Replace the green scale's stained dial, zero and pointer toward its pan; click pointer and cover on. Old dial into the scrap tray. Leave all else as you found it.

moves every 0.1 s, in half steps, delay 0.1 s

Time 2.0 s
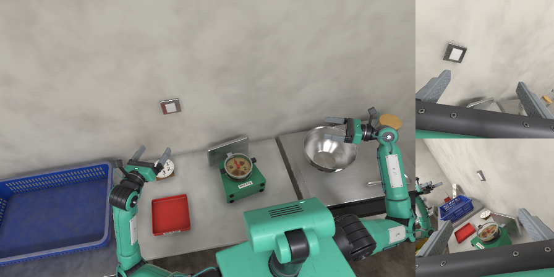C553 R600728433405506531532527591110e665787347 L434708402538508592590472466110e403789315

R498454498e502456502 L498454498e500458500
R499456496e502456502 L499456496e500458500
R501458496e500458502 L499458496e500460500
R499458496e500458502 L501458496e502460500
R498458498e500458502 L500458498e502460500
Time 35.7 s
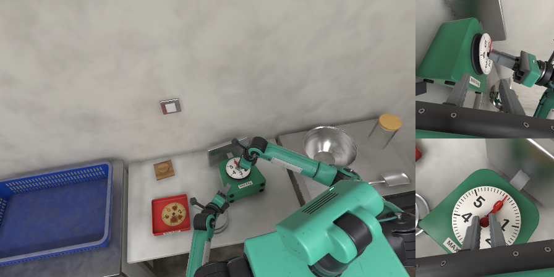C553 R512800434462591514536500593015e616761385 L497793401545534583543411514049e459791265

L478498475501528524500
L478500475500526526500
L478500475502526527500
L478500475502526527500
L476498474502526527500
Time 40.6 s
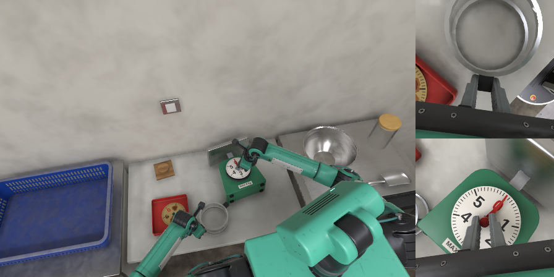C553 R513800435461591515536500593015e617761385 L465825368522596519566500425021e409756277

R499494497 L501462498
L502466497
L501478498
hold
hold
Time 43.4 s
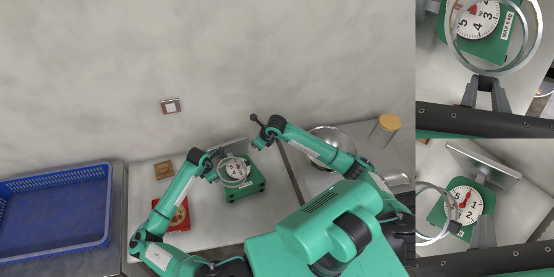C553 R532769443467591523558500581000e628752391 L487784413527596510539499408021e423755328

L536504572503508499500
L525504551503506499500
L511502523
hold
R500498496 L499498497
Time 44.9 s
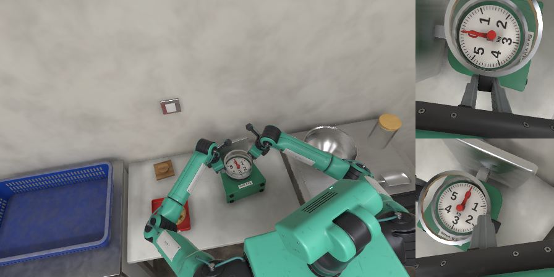C553 R527786441467592523559501581000e626757387 L494794427528596509534499406021e435756341

R502542497 L501528498
R502530497 L501518498
R501520498e491510492 L501512498
R501514498 L501508498
R501520498 L501512498
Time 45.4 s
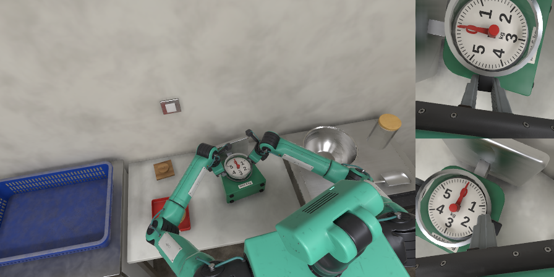C553 R527794441467591524559500581000e626761384 L494800427528595510534500406021e437758339

R501520498
hold
hold
R506492501 L503504499
R516464505498500496540 L503500499
R533428511500500500540 L501498498
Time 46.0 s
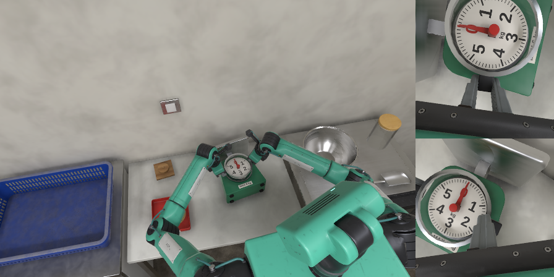C553 R527794441467591524559500581000e626761384 L494800427528595510534500406021e437758339

R552410516500500500540
R572414521500500500540 L501496498
R577426524500500500540 L503494499
R566446522500500500540
R549460516500500500528
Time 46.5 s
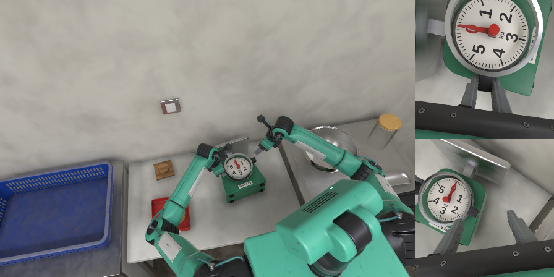C553 R542775446467591524559500581082e637752388 L494800427528595510534500406021e437758339

R526480507
hold
hold
R499498497
hold
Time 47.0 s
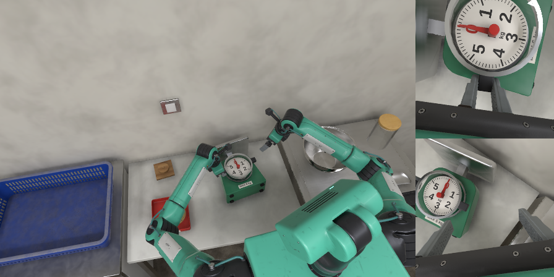C553 R548770449467592523559500581110e641749388 L494800427528595510534500406021e437758339

hold
L503496499499502502525
L501494498
L495472497
L485444493500500500540
L469422485500500500540
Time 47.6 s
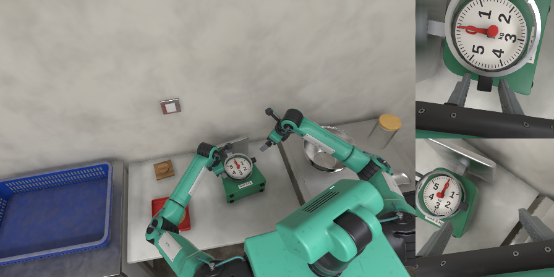C553 R548770449467592524559500581110e641749388 L494798427528596509533499406046e436757340

L450416478500500500540e465474492
L430418473500500500524
L425432470
L433446475
L452460482
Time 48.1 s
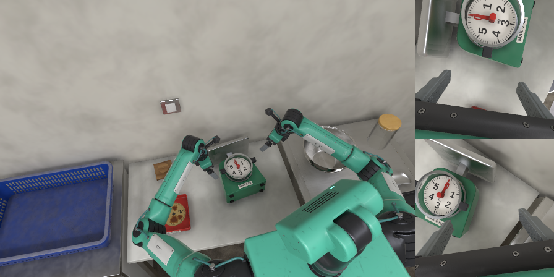C553 R548769449467592523559500581110e641749389 L479778422528596510533500406110e425750336

L476478490
hold
hold
hold
hold
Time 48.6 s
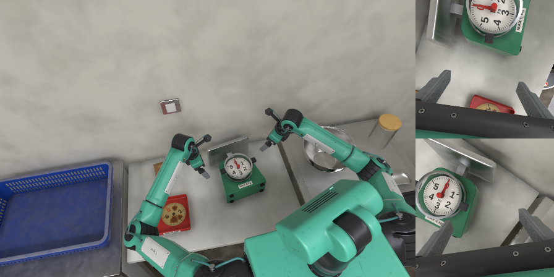C553 R548770449467592523559500581110e641749389 L473773420528596509533500406110e421747333

hold
hold
hold
hold
hold
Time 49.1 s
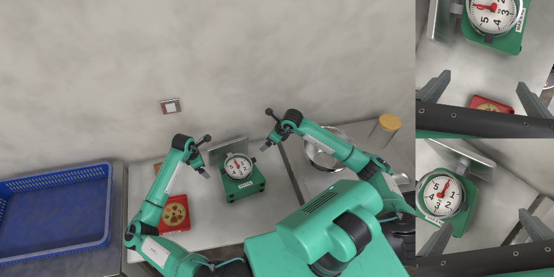C553 R548769449467592524559500581110e641749389 L473773420528596509533500406110e421747333

hold
hold
hold
hold
hold
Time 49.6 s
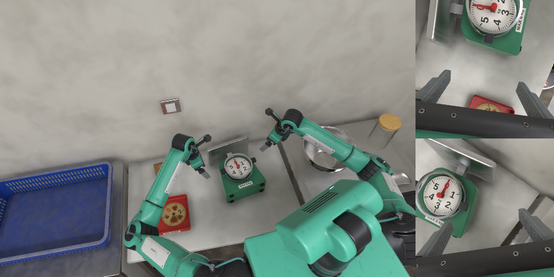C553 R548770449467592524559500581110e641749389 L473773420528596509533500406110e421747333

done
